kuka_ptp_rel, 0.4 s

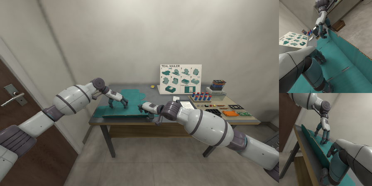R joints 77 46 -61 115 41 -43 24, 723 -36 24, 26 22 -94, 69 64 34, 29, tips 24 24 133, 25 92 135, 8 54 93. L joints 88 40 -54 81 92 -71 -62, 820 176 23, 14 -1 -99, -3 100 -1, 88, tips 21 -4 153, 30 -112 155, 6 -112 154. Torso joints 390. Base. Head 0 34. Camera 237 -1 558, 83 0 -56, 0 -100 0

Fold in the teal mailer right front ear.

R: PTP_REL {A1 10.70, A2 -1.79, A3 -7.63, A4 -10.68, A5 32.97, A6 6.34, A7 -32.17}
L: GRIP(84.8)
